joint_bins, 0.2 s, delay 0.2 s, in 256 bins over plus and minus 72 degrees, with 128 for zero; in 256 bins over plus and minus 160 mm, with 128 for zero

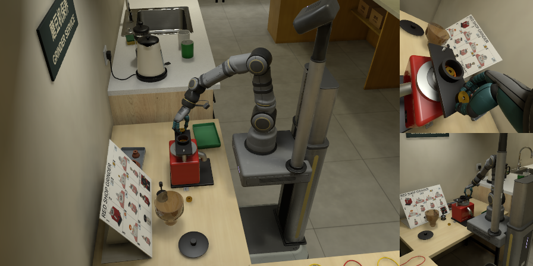R joints 19 2 -7 126 50 43 -94, 416 -64 215, -1 0 -100, 83 56 -1, 20, tips 12 22 104, 20 54 105, 6 54 105. Torso joints 508. Base. Camera 433 1270 1252, -6 -78 -62, -100 8 -1

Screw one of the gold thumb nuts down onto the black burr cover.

144 124 152 131 89 117 194 15 128 128 128 128 128 128 128 128 128 128 128 128 128
